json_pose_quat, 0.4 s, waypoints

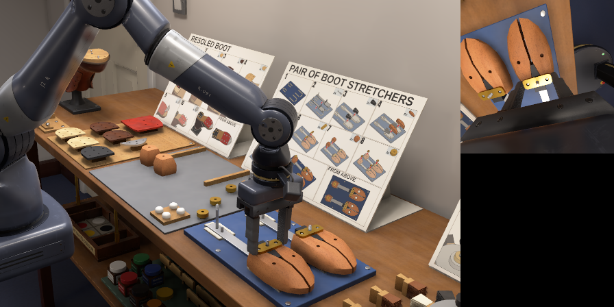R 384 -415 57, -1 1 -100, -100 5 1, 58. Base. Camera -248 -1079 577, 59 72 -36, 78 -63 2
{"arm": {"position": [0.384, -0.415, 0.057], "rotation": [0.001, -0.688, 0.726, 0.006], "gripper": 0.058}, "base": [0.000, 0.000, 0.000]}

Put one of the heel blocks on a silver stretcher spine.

{"arm": {"position": [0.383, -0.415, 0.061], "gripper": 0.073}}
